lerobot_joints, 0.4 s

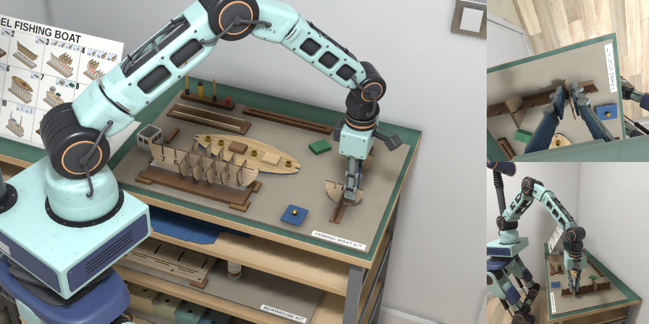R joints 27 50 -6 82 6 48 38, 530 -297 869, 0 0 -100, -95 -30 0, 16. Torso joints 379. Camera -630 -931 2017, 60 49 -64, 64 -77 0
{"j1.pos": 27.1, "j2.pos": 50.2, "j3.pos": -5.8, "j4.pos": 82.1, "j5.pos": 6.2, "j6.pos": 47.9, "j7.pos": 37.6, "grip.pos": 12, "t1.pos": 378.6}

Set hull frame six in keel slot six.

{"j1.pos": 27.1, "j2.pos": 50.1, "j3.pos": -5.8, "j4.pos": 82.1, "j5.pos": 6.2, "j6.pos": 47.8, "j7.pos": 37.6, "grip.pos": 0, "t1.pos": 378.6}
